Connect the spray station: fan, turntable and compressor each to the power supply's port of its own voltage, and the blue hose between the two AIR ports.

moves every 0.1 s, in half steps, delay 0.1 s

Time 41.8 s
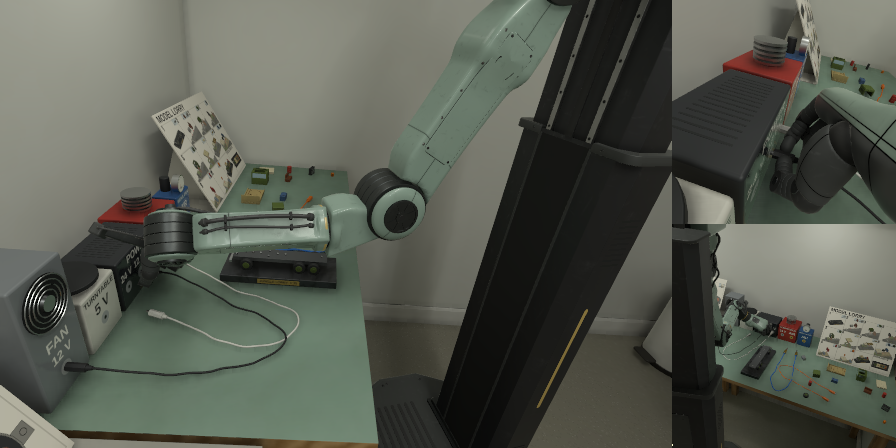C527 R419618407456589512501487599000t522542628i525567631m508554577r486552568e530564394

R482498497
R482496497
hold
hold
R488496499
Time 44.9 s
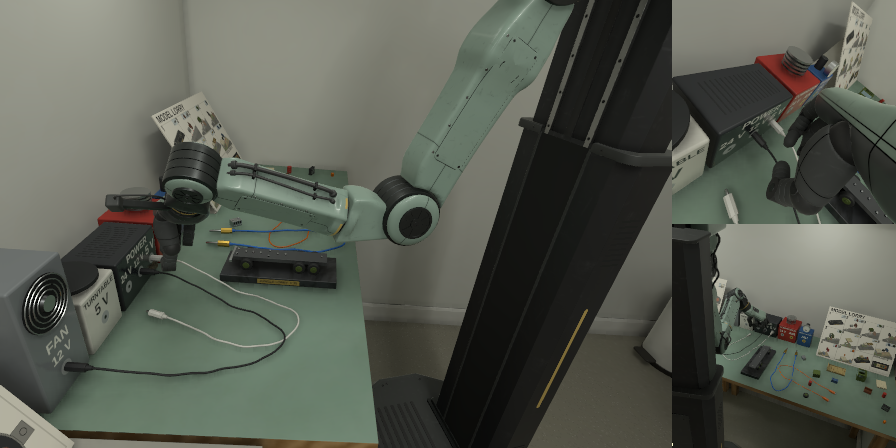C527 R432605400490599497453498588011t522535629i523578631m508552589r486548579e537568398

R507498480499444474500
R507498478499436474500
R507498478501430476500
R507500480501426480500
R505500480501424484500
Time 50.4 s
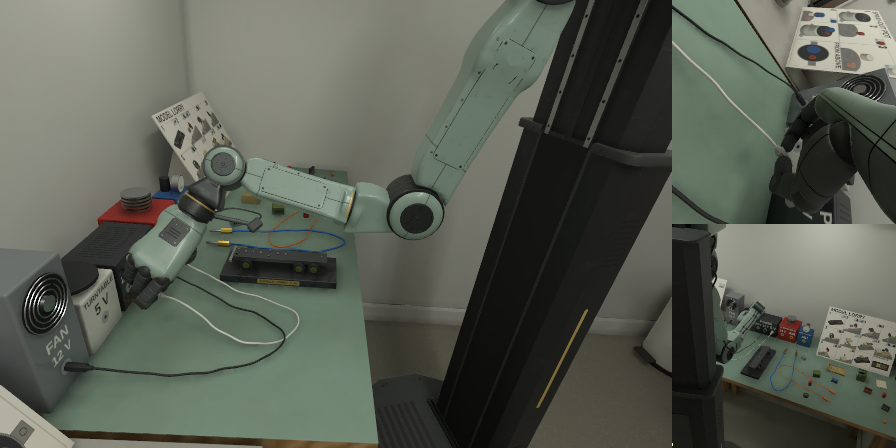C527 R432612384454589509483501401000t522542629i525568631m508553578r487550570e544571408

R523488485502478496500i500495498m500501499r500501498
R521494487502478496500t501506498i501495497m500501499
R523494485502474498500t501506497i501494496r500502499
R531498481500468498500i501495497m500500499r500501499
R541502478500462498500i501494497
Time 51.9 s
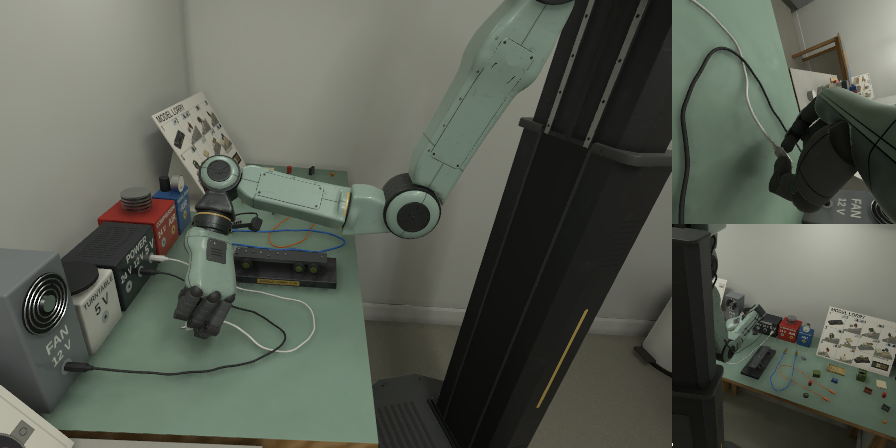C527 R452619371459588477549500413001t523541629i525568631m508554576r487552567e542570408

R502532500
R502528500
R502520500
R500508500
hold
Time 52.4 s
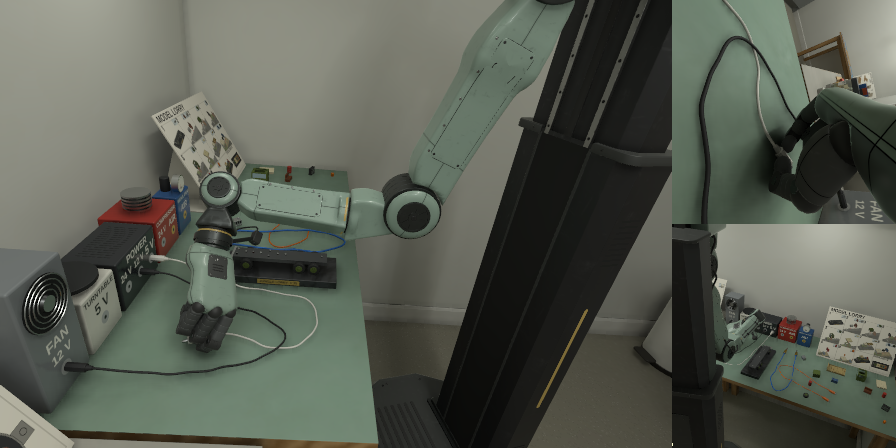C527 R452626371459588477549500413001t523541629i525568631m508554577r487552568e542570408

hold
Rt500504499i500497499
Rt500501499i500499499
Rt500499500i500501500
hold
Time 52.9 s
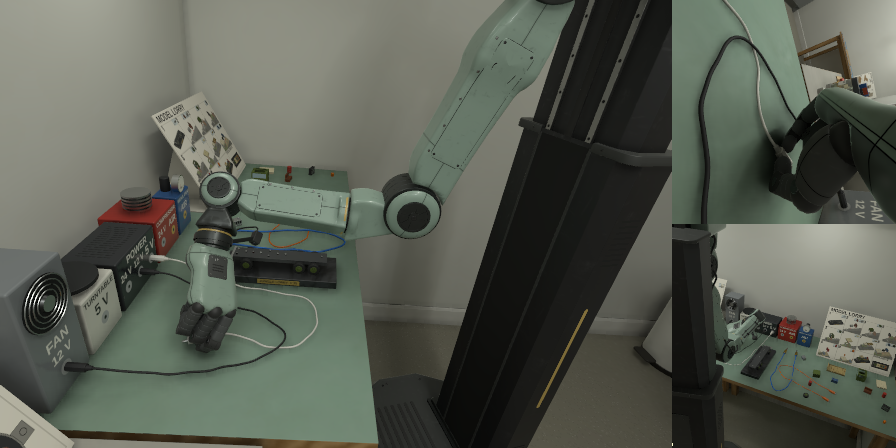C527 R452626371459588477549500413001t523541629i524568630m508554577r487552568e542570408

Rt500499500i500501500
Rt500499500i500501500
Rt500497500i500503500
Rt500494500i499507500m500499503r500499503
Rt500494500i499508500m500499507r500498506
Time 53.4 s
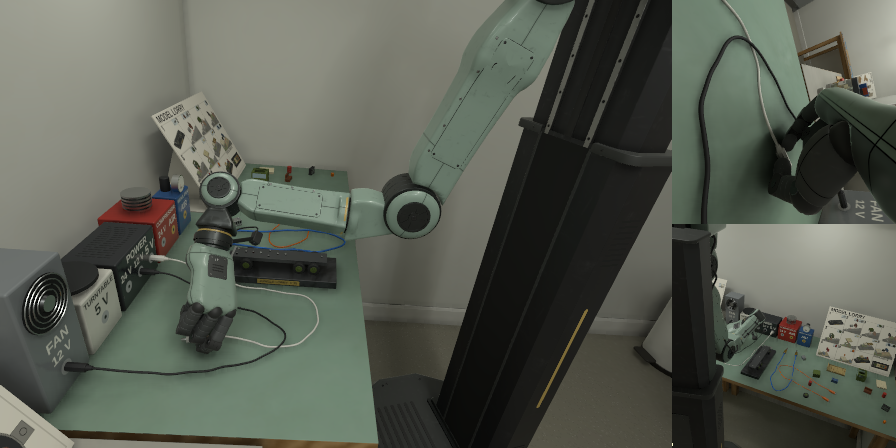C527 R452626371459588477549500413007t523537629i524573631m508554578r487551569e542570408

Rt500497500m500500507r500497508
Rm500500507r500499506
R500502500t500501500m500500506r500499505
hold
R500500500m500500502
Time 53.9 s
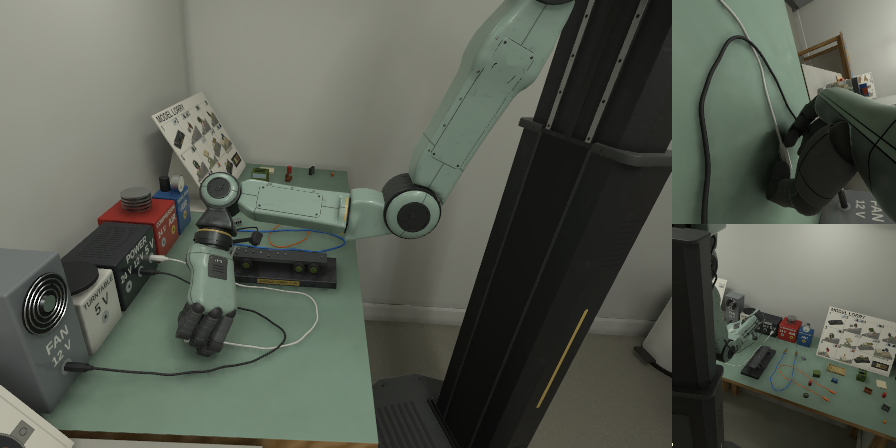C527 R452626371459588477549500413012t522534629i524578630m508553588r487548579e542570408

R500498500
R500484500
R498470498m500500501
R488460493
R477456487
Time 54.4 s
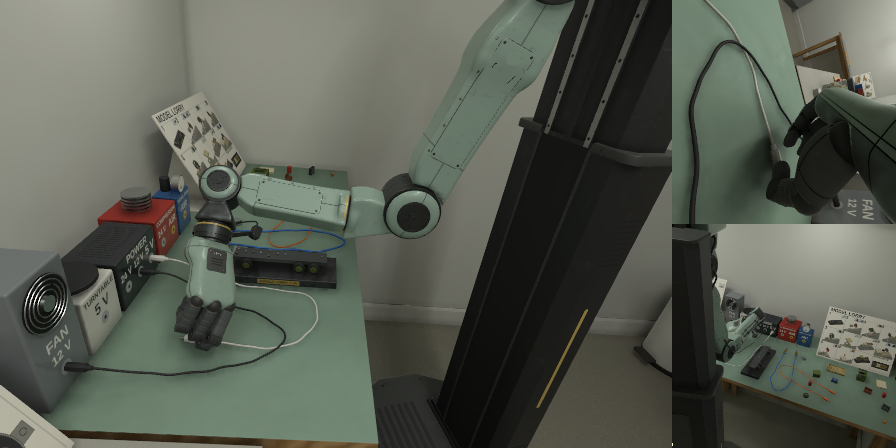C527 R451621371459588477549500413012t522535629i524578631m508553590r487548579e541570408

R475464487
R480474491
R490486494
R496494498
hold
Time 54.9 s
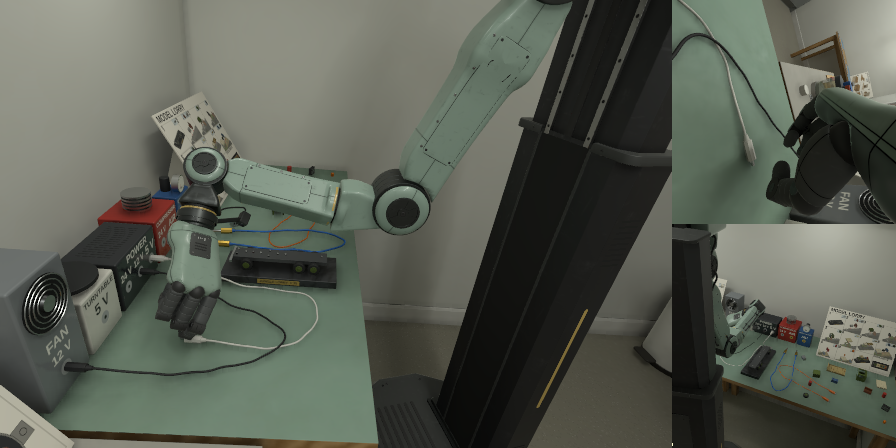C527 R447614369459588477549500413012t522535629i524578631m508553590r487548579e537568407

hold
R504504500512508497500
R508506498526516493500
R512502499538528492500
R512496503544540492500
R512490505542552492500
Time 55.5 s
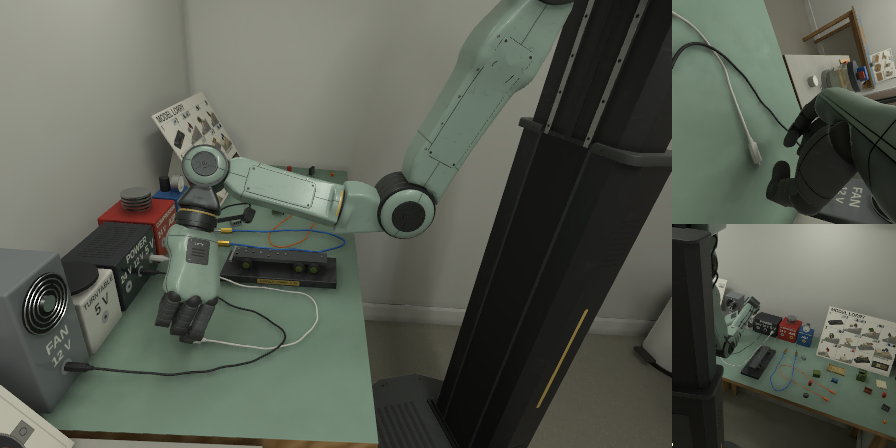C527 R448615370461592498538514409012t522535629i524578631m508553590r487548579e539569405

R510484508538562494500
R508480508530566497500
R508478504522566501500
R506480502516558503500
R504486500510548504500
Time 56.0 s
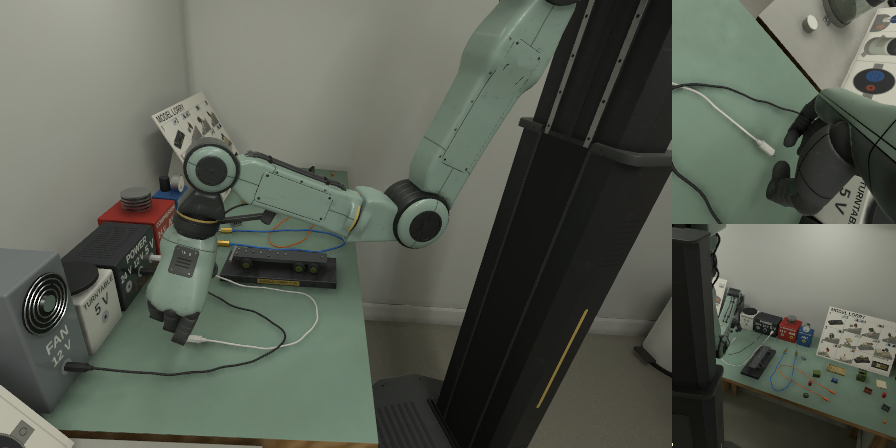C527 R452610373482586547480544412012t522535629i524578631m508553590r487548579e543570398

R502486500506542506500
R504486500504542506500
R508486498502552510500
R510484498503562514500
R514486497501568518500
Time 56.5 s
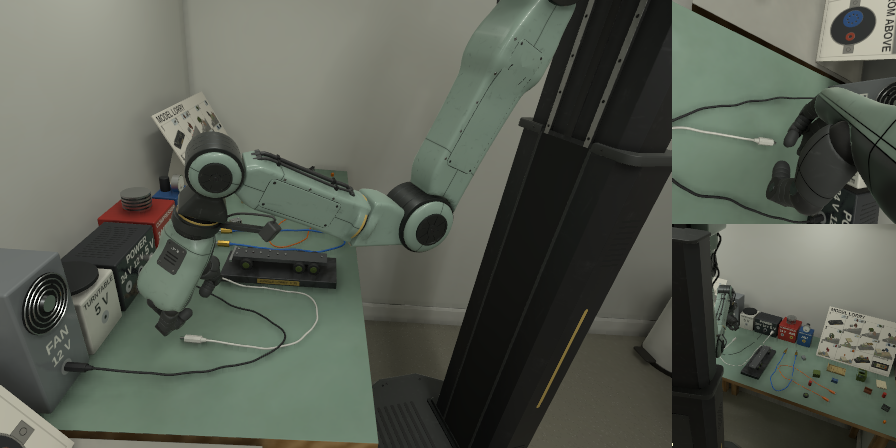C527 R454607374499583555445545430012t522535629i524578631m508553590r487548579e544570396

R516492497497572520500
R520496499493572522500
R520498501491570522500
R518502503491560520500
R516504505493548518500
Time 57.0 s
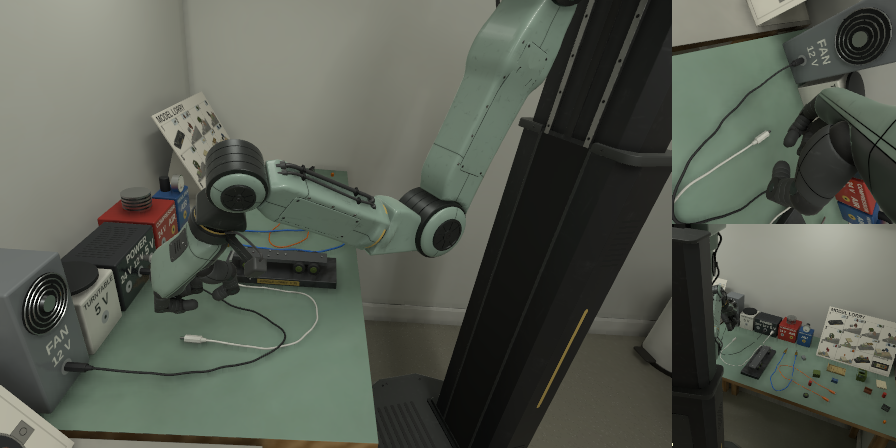C527 R460605373517588545406528481012t522535629i524578631m508553590r487548579e549571395

R514504505493540516500
R512506503493534514500
R512508505491540516500
R514508505487550523500
R516508503485558527500
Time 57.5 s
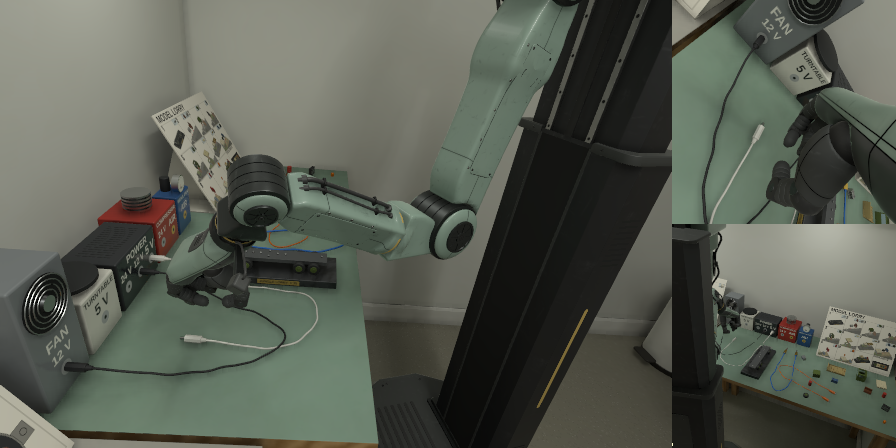C527 R463606374518594529403512519012t522535629i524578631m508553590r487548579e555573397

R514508501483562529500
R510508502483562531500
R508510500483560531500
R506510496483558531500
R506510494481558531500
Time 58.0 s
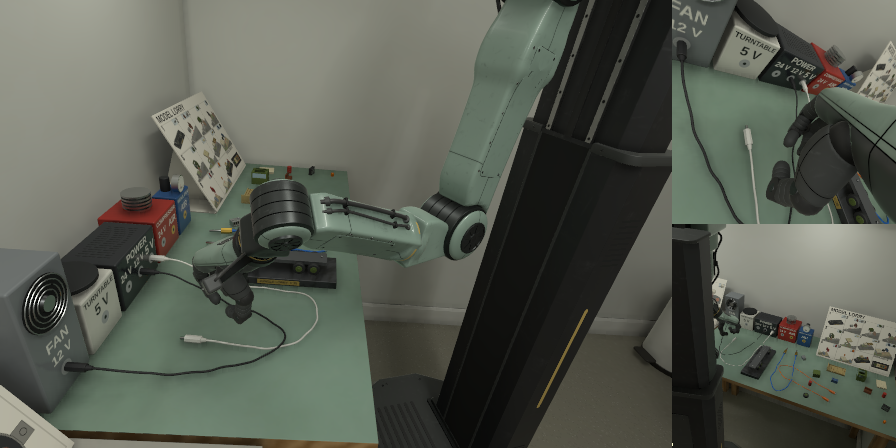C527 R466609374500600507428495569012t522535629i524578631m508553590r487548579e560574398

R506510494481558533500
R504508496483558533500
R504508496483556533500
R504510500485550533500
R502512500489542528500
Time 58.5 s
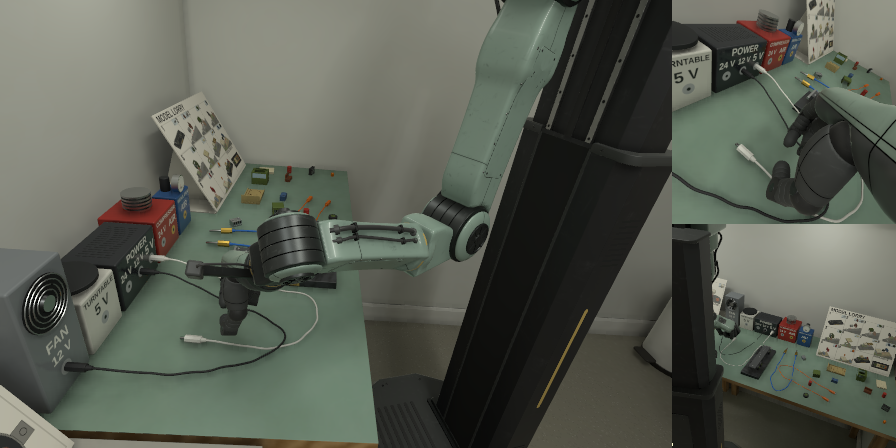C527 R466611372467594498482495598012t522535629i524578631m508553590r487548579e561574397

R496516500493530520500
R490522500495520514500
R488526501
R488526503
R492516502
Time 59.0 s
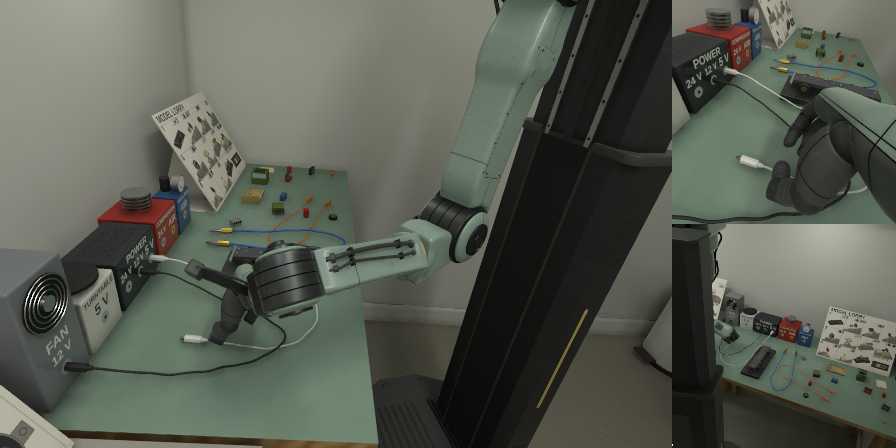C527 R464617372453588502503500600012t522535629i524578631m508553590r487548579e559573395

hold
hold
R482512499
R462524498500502500500
R454530498
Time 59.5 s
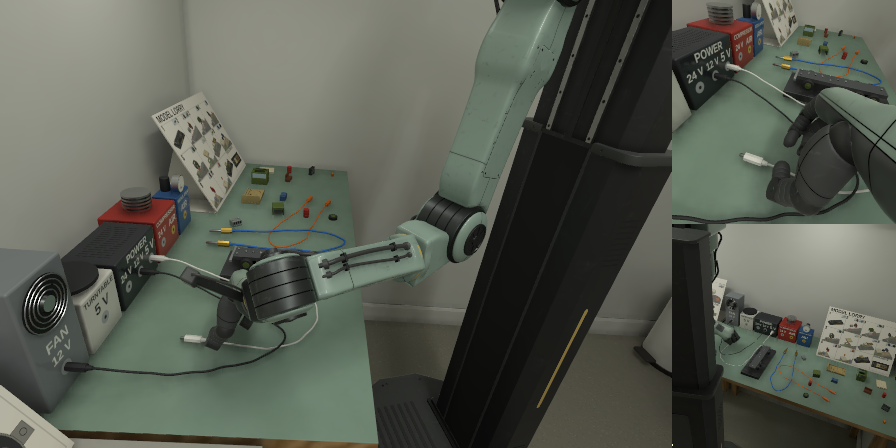C527 R462619372453588502503500600012t522535629i524578631m508553590r487548579e558573394

R458532498
R474528499
R490522500
R498514500
hold
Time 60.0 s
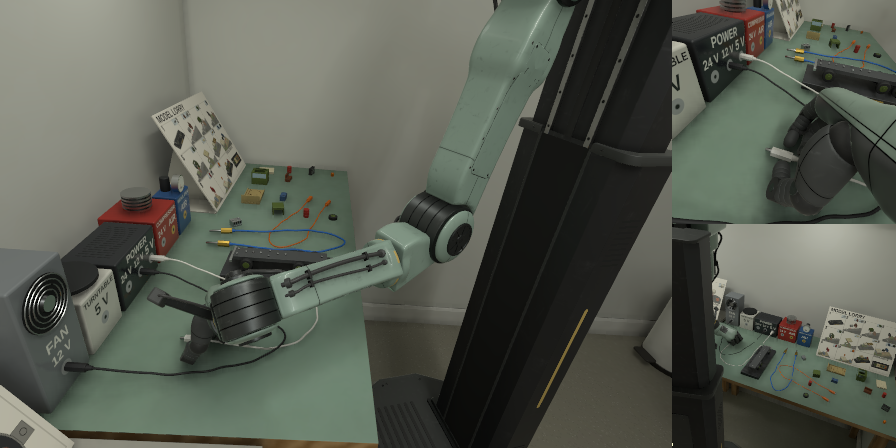C527 R453627372453588502504499600012t522535629i524578631m508553590r487548579e551571390

hold
R502504500t500501500i500498500
Rt499504500i500495500
hold
Ri500495500
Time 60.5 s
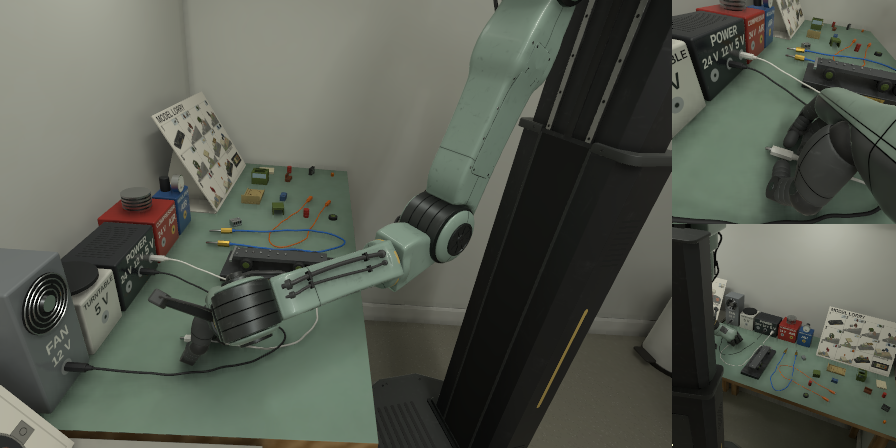C527 R453627372453588502504500600009t523536628i524576630m508553590r487548579e551571390

Ri500495500
Ri501495500
Rt500502500i501495500
Rt500503500i501495500
Rt500499501i499500500
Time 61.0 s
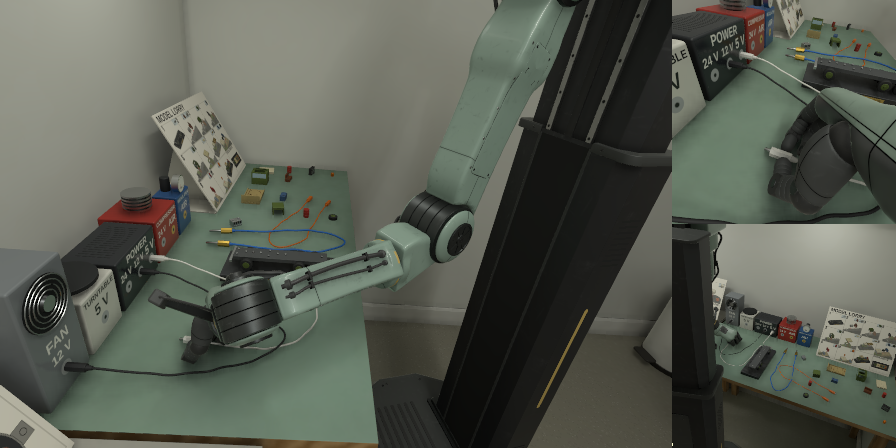C527 R453627372453588502504500600002t523539628i525569631m508553590r487548579e551571390

Rt500501500i500499499m500500499
R502500500t500503498i501497497m500500496r500501497
R502484500t500507497i501493496r500500496
R500462500i501494497m500500496
R500452500t500504499i500496499m500500496r500500497
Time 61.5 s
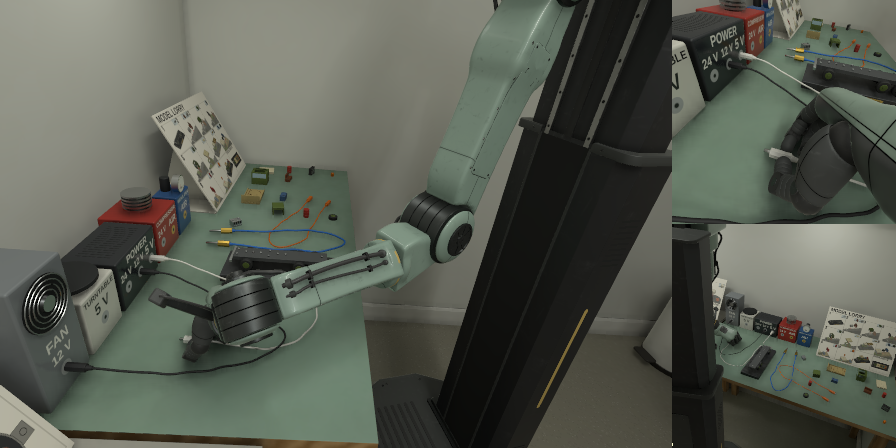C527 R453625372453588502504500600000t522541627i525567629m508553586r487548576e551571391

R500454500m500500496r500500497
R496460502498500500500m500500496r500500497
R488466503494502500500m500500496r500501497
R476470505486502499500t501503499i501497498m500500496r500501497
R468474509480502499500m500500497r500501497
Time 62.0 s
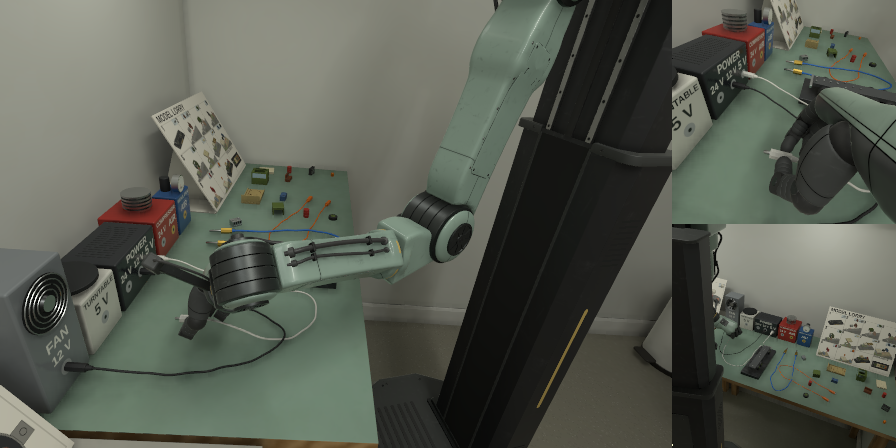C527 R452614372453588500504502600000t522541628i525567630m508553580r487549572e551571391

R466480509480502499500m500501498r500501498
R466490507484500501500
R462504506486500503500i500497499r500502499
R460516506488500501500t500504499i500496499m500500499
R468520503492500500500
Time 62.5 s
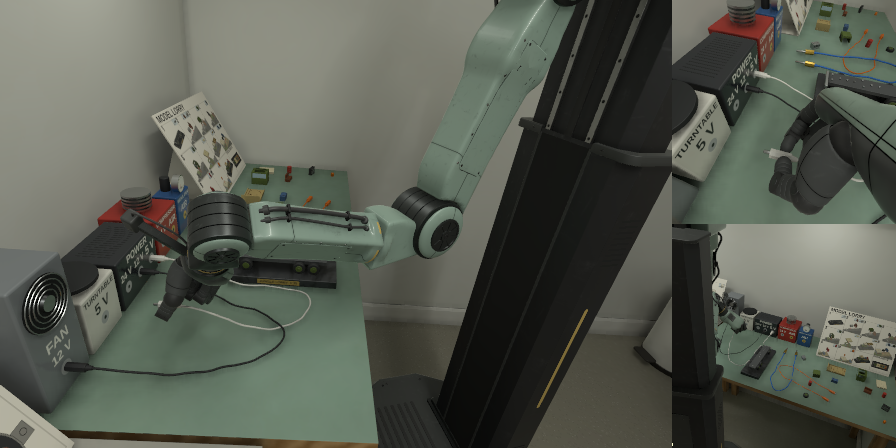C527 R441611373454587485505520598001t522541628i525567630m508554577r487551568e544569392

R478522501t501504498i501496497r500500499
R480528499t501505498i501495497
R476528499t501504498
R472520501t501503499i501497499
R474510501t501504498i501496498
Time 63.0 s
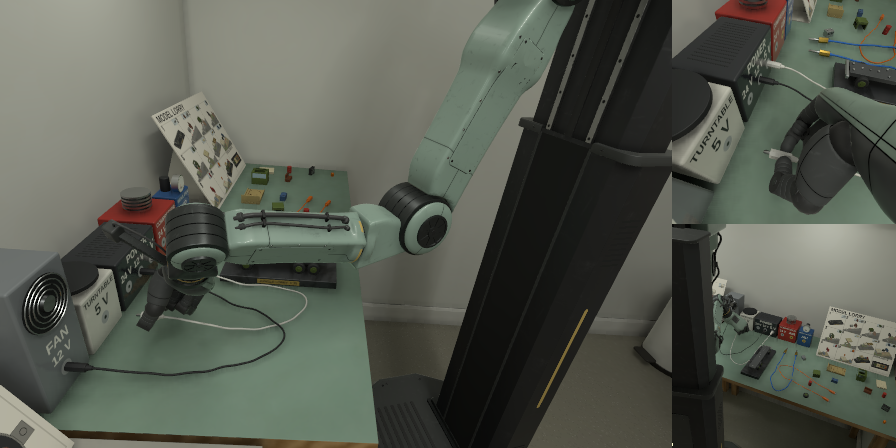C527 R434618373454587483505522597000t522541628i525567630m508554576r487552567e539567390

R484502499t501505498i501495497
Ri501496498
Rt500503499i500497499
Rt501503499
Rm500500501r500500501
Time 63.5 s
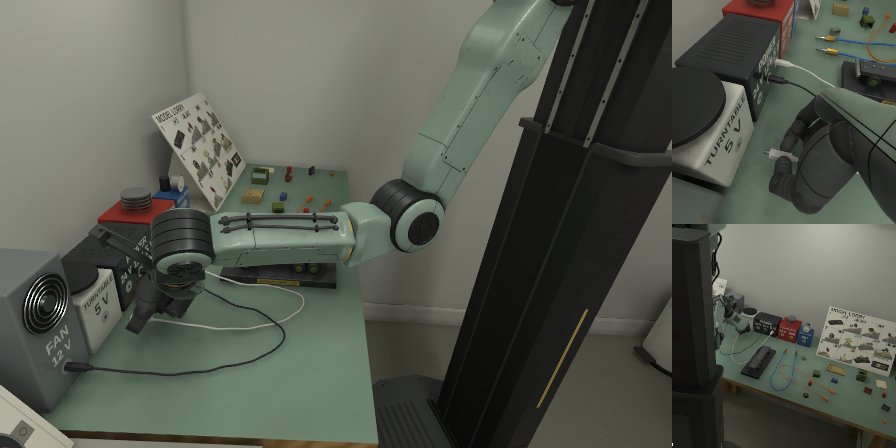C527 R431619373454587483505522597000t522541628i525567631m508554576r487552567e537567390

R498500500
R490500500
R480498501t501504499i501495498
R476498501
R476498501500500498500
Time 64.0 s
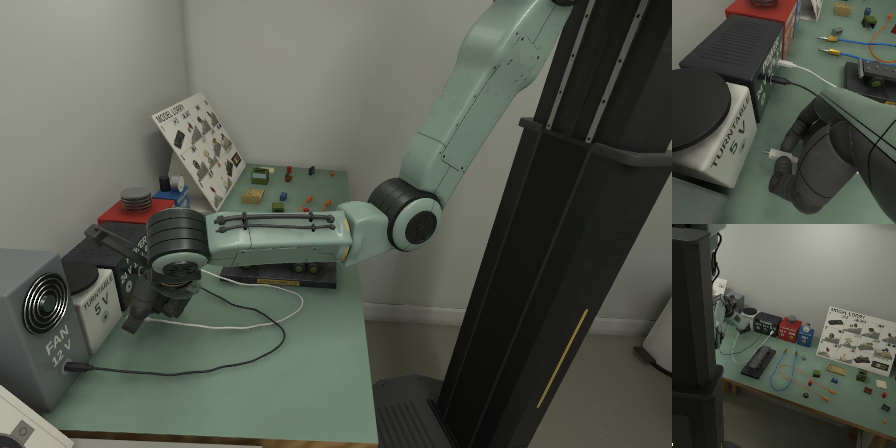C527 R429619373453587483505522597000t523541628i525567631m508554577r487552568e535566389

R478500501
R480498499
R484500499
R484498499
R488498501
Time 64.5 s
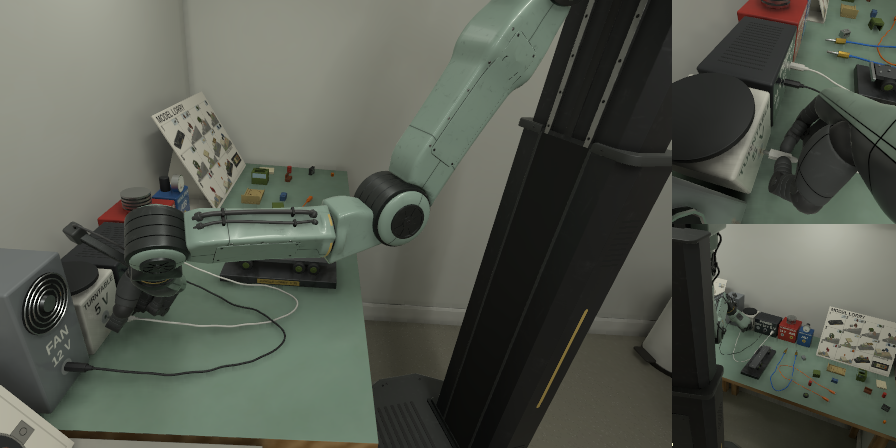C527 R422619373454587483505522597000t523541628i525566631m508554577r487552568e529562387

R490500500
Rt501506498i501495497
Ri501494497m500500499r500500499
Rt502507497
Rt502508497i501493496
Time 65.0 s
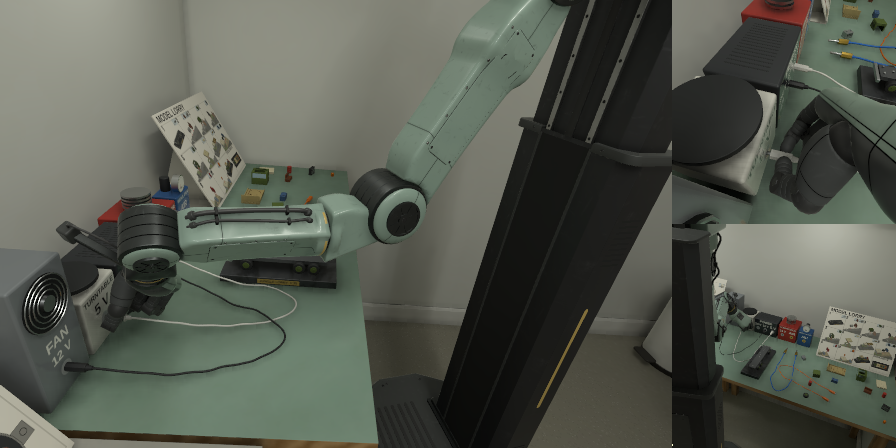C527 R421619373454587483505522597000t522541628i525566631m508554576r487552568e528562387

R496498498t502511495i502490494
R492498498t503517491i503484490m500500501r500500501
R488496497t504521489i504481488
R486496497i504480487
R482496495m500500499r500500499
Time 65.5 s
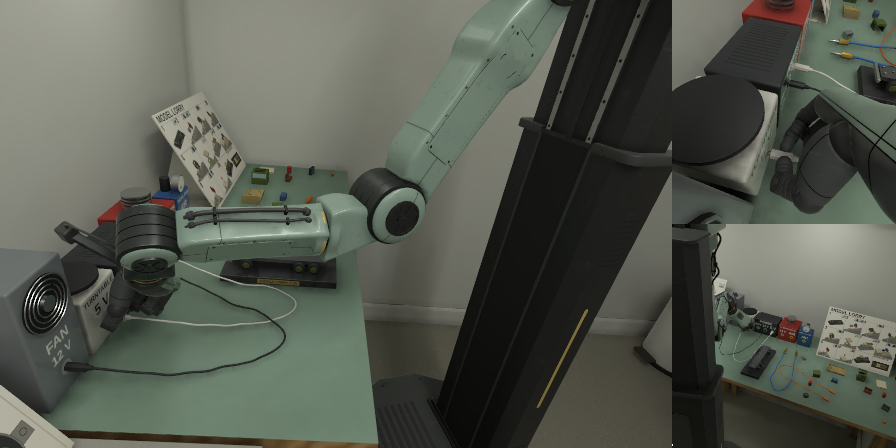C527 R421619373454587483506522597000t522542628i525566631m508554577r487552568e527562387

R480496497
R480498497
R480496497
R476496497
hold
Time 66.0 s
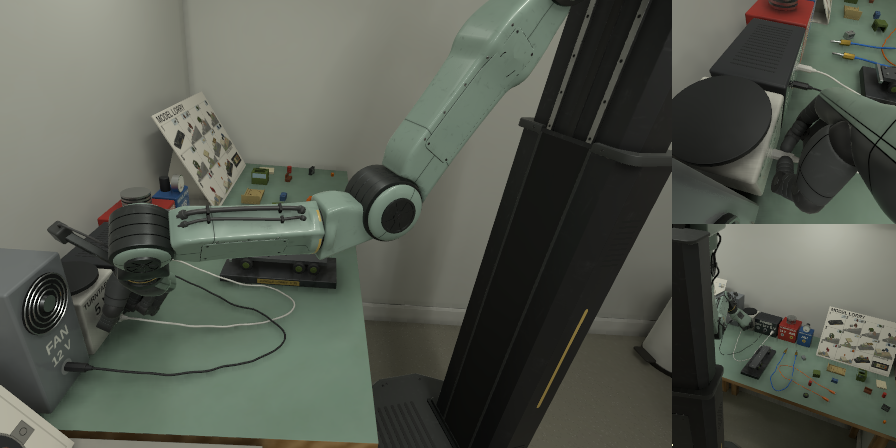C527 R419619373455588483506522597000t520543628i524567631m508554576r487551567e525560386

hold
hold
R484498497
R488498497
R492498498
R496498498
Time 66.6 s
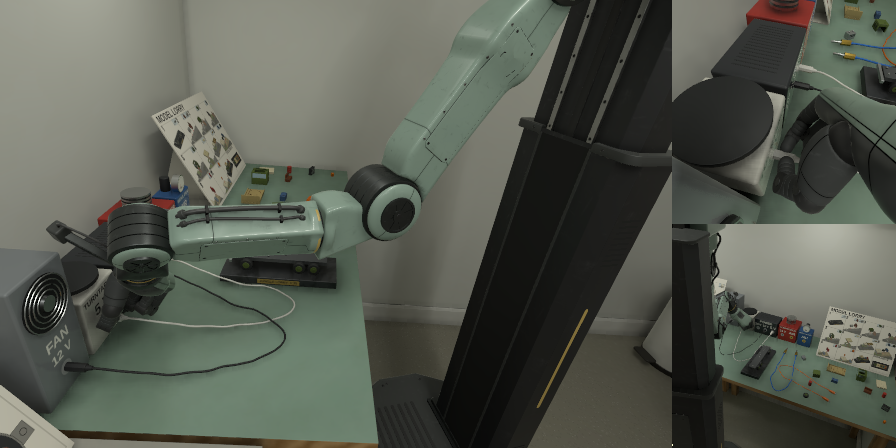C527 R419619373454587483506522597000t519543628i524567632m508554576r487551567e525560386

R500498498
R502498498
R502498498
hold
hold
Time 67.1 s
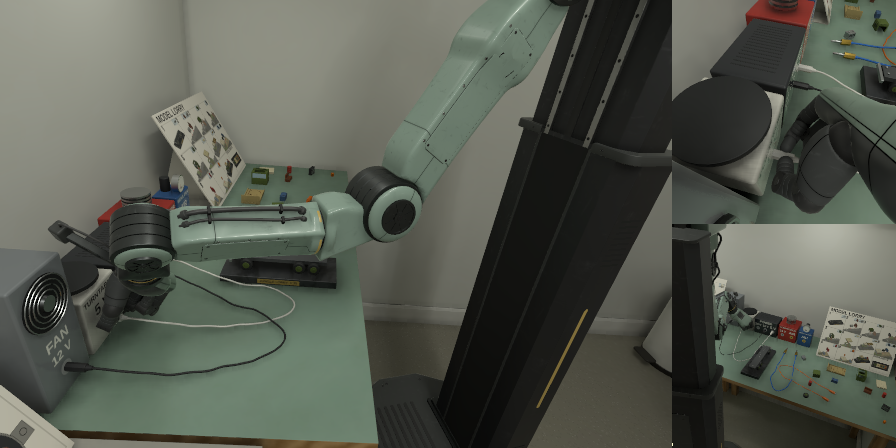C527 R419618373454587483506522597000t520543628i525567632m508554576r487551567e526561387

R498498498t502511495i502489494
Rt499500500i500499500
R498498498t500499500i500501500
hold
R498500498t500499500i500500499
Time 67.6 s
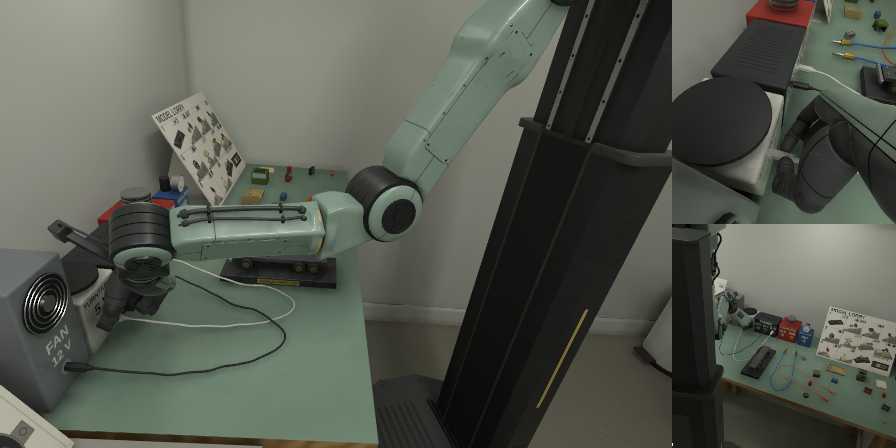C527 R419618373454587483506522597001t520542628i524569632m508554576r487551567e526561386

R500498500t500498500i500500499
R512482499t501495500i500504499m500500501r500500501
R526466499t501492501i499510498m500499506r500498506
R530462501t502493501i499510499m500500507r500497508
R528466503500502500500t501497500i499505500m500500507r500498508
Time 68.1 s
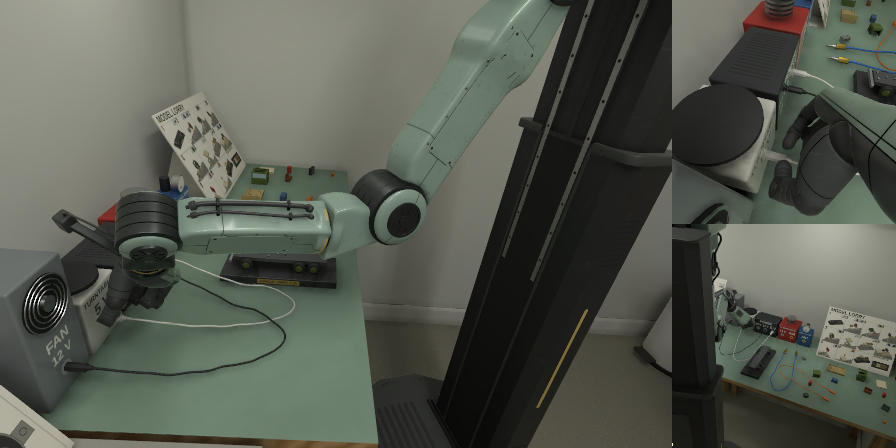C527 R423612372454587483505522597012t521534629i523578630m508553581r487549573e530563387

R524472509502502502500t501501499m500500507r500499506
R521478517504502508500t500501500i500499500m500499506r500500504
R520484537511504516500i500499500
R518488553515504521500m500500502r500500501
R512492552515502521500
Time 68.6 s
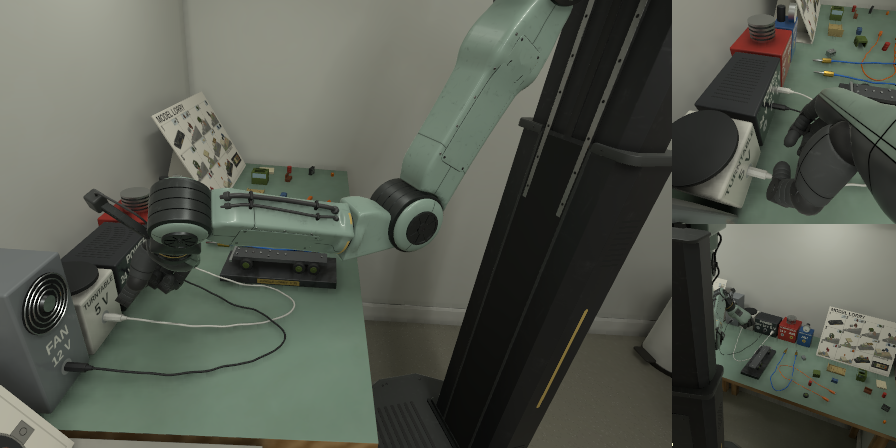C527 R428606379447584489506517598012t522534629i523579631m508552589r487549579e537566390

R506496544513502519500
R504498540511502518500
R508498544511500516500
R513496562513498517500
R517496581513498517500
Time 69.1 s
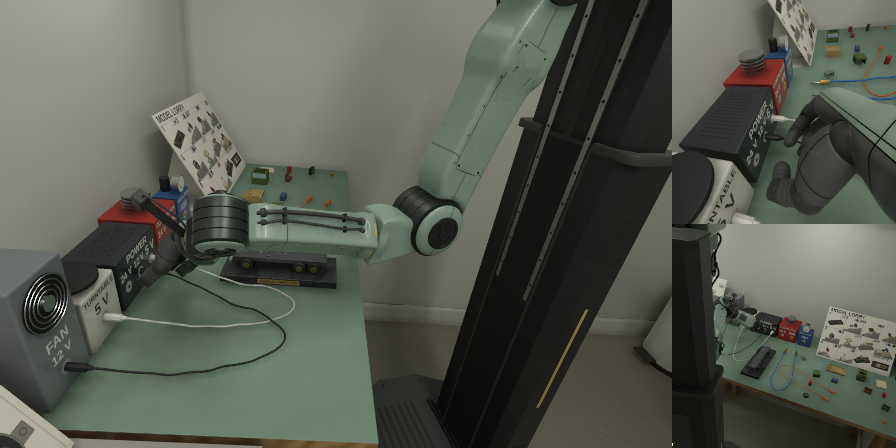C527 R430604394432573498504506600012t522534629i523579631m508552589r487548579e550572398

R522498593509498514500
R524500591506496510500
R521500571
R518500549
R514500537
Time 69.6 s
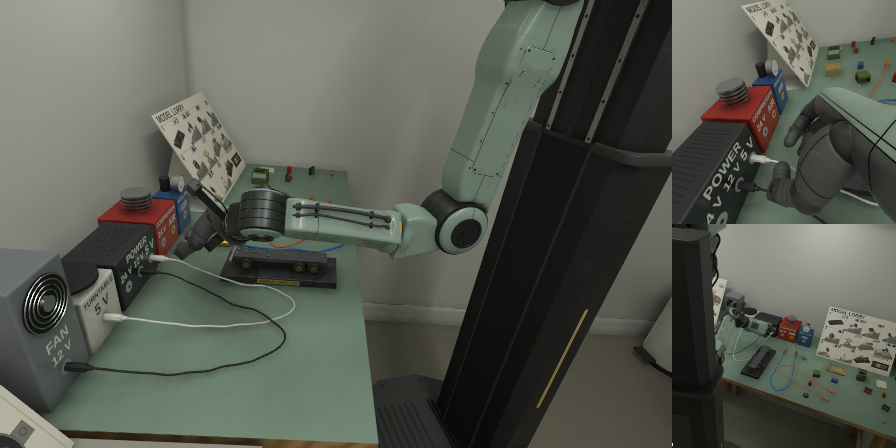C527 R435604414427568500501501600012t522534629i523579631m508552589r487548579e562574405

R511500534502500500500
R518502547502500498500
R527502565502500494500
R535504581503500488500
R540508586505500480500
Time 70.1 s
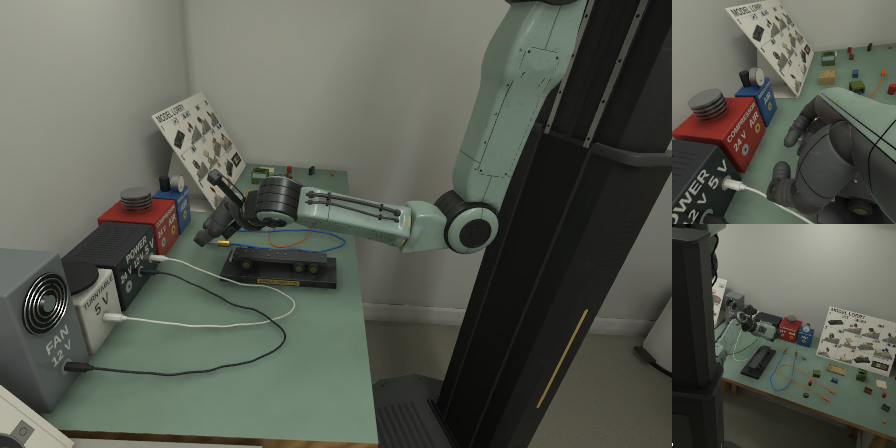C527 R442605431431572500500499600012t522534629i523579631m508552589r487548579e570575407

R535510575503502476500
R528512555503502476500
R520512537503502478500
R515510525501500480500
R517514527499498476500
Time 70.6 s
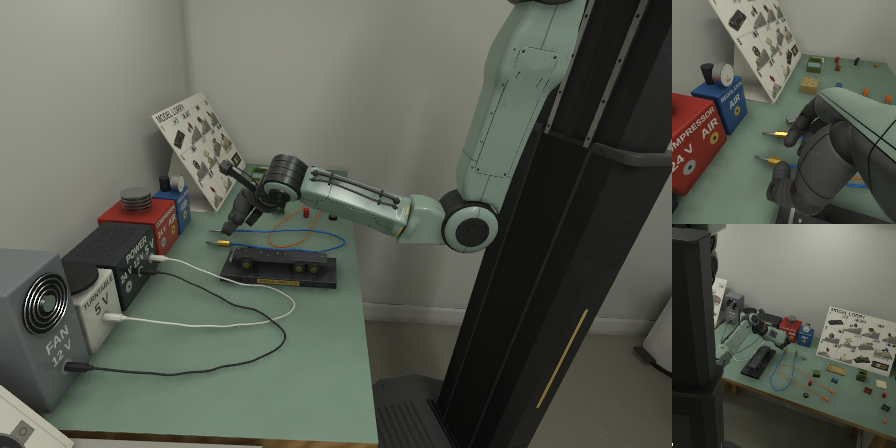C527 R450608445447585502500498600012t522534629i523579631m508552589r487548579e569575408

R521520533499498470500
R517526531497498472500
R507530522497498480500
R498532510499498488500
R494528502
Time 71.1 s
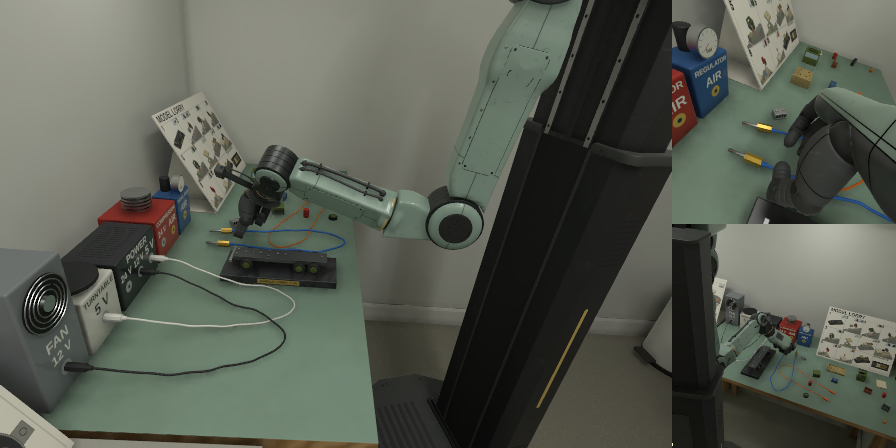C527 R454616452466594499497500600012t522534629i523579631m508552589r487548579e563575409

R494516500
hold
hold
hold
R484512499t501498500i500502500
R468526499
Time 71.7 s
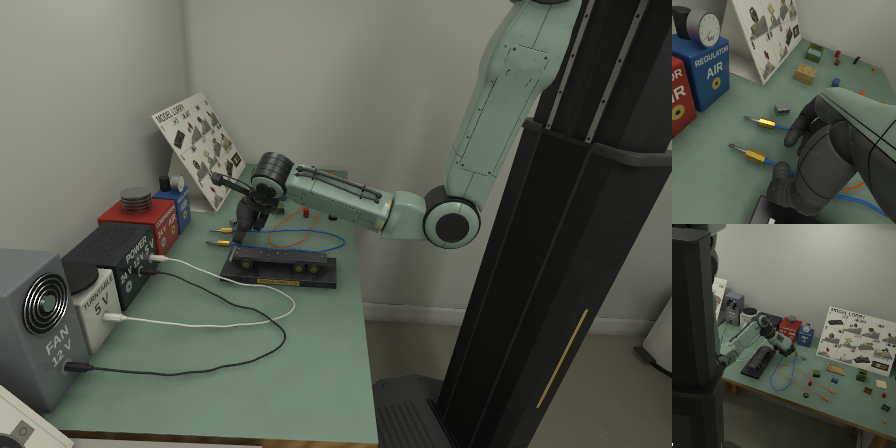C527 R453619452466594499497500600012t522534629i523579631m508552589r487548579e561574410

R464532498
R468532497500502500500
R480528499
R492522500
R500512500
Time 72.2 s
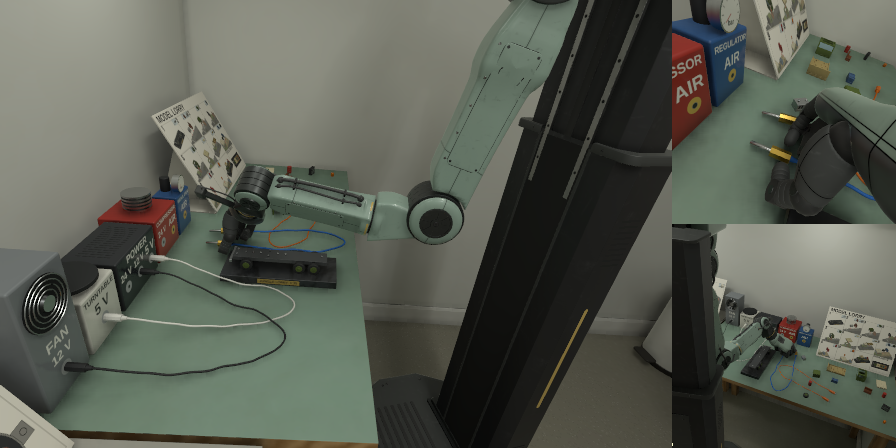C527 R445627451467594500498500600015t523533629i523580631m508553589r487548579e554573410

hold
Rt499500500
hold
Rt499502500i500498500
R504504500t499505500i500495500
hold
R504504502i501495500
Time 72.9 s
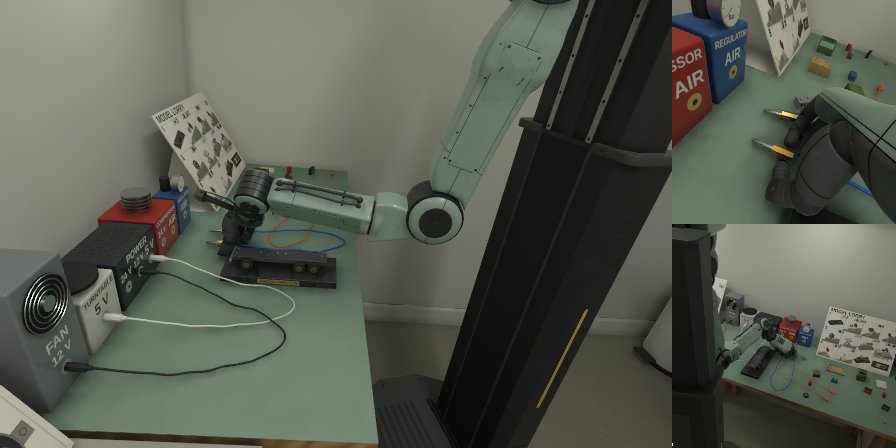C527 R445627451466594500498500600012t523535628i523578630m508553589r487548579e554573410

Ri501495500
R502502502500500500500i501495500
Rt499502500i500495500
Rt500503500i500495500
Rt500499500i500500499
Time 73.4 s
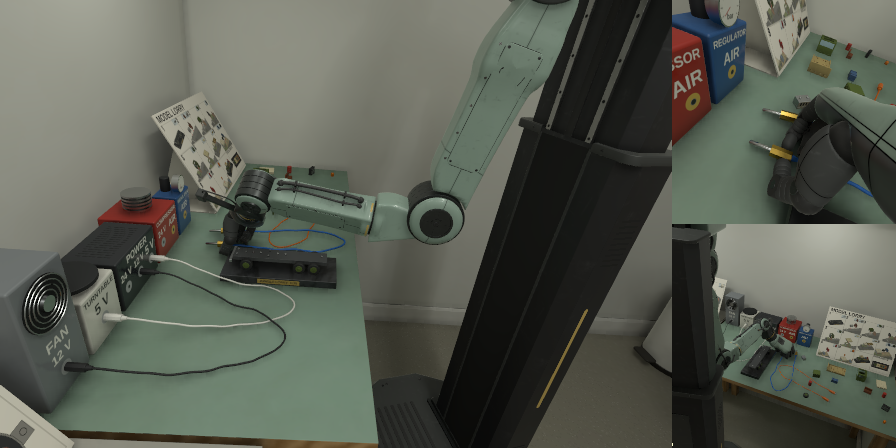C527 R445627452466594499498500600004t522538628i524570631m508553589r487548579e555573410

R502504500t500501499i500498498m500500499r500500499
Rt500503498i501496497m500499496r500500496
R502498500t500506498i501494497
R502480500t500507498i501494497m500500496r500500496
R500460500t500506498i501495498m500500496r500500497
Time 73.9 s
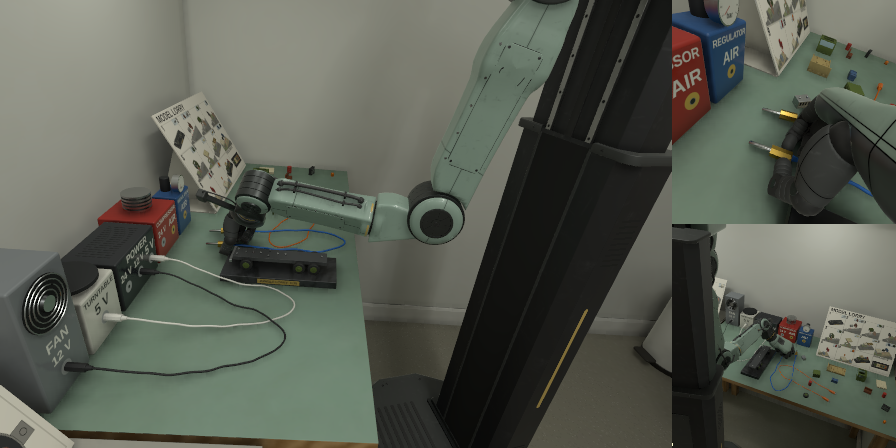C527 R445628452466594499498500600003t523539628i525569629m508552586r487548576e555573410

R498452500t500504499i500496499m500500496r500500497
R498454500t501503500i501497500m500500496r500501497
R500460500t501503499m500500496r500501497
R502464498500502500500m500500497r500501497
R506466498500506500500m500501497r500501498
